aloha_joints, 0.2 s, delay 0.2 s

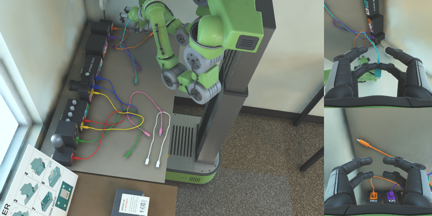R joints 33 -13 38 91 113 156 -11, 380 -392 74, 0 0 -100, 0 100 0, 20, tips 18 -18 131, 18 18 130, -18 18 130, -18 -18 130. L joints -40 -16 71 101 123 147 -33, 414 -96 377, 50 -48 -72, 79 -9 61, 38, tips 19 23 142, 18 -31 146, -18 -7 132, -18 8 132. Torso joints 698. Base. Camera 206 1019 1337, 0 -57 -82, -99 -11 8
[-0.695, -0.276, 1.232, 1.768, 2.151, 2.572, -0.571, 0.30, 0.019, 0.023, 0.142, 0.018, -0.031, 0.146, -0.018, -0.007, 0.132, -0.018, 0.008, 0.132, 0.575, -0.234, 0.668, 1.596, 1.967, 2.729, -0.184, 0.16, 0.018, -0.018, 0.131, 0.018, 0.018, 0.130, -0.018, 0.018, 0.130, -0.018, -0.018, 0.130, 0.698, 0.000, 0.000, 0.000]

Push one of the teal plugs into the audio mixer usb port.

[-0.793, -0.019, 1.048, 2.027, 2.165, 2.556, 0.133, 0.31, 0.019, 0.023, 0.142, 0.018, -0.031, 0.146, -0.018, 0.001, 0.128, -0.018, 0.000, 0.127, 0.575, -0.246, 0.694, 1.580, 1.972, 2.724, -0.179, 0.16, 0.018, -0.018, 0.130, 0.018, 0.019, 0.130, -0.018, 0.018, 0.130, -0.018, -0.019, 0.130, 0.696, 0.000, 0.000, 0.000]
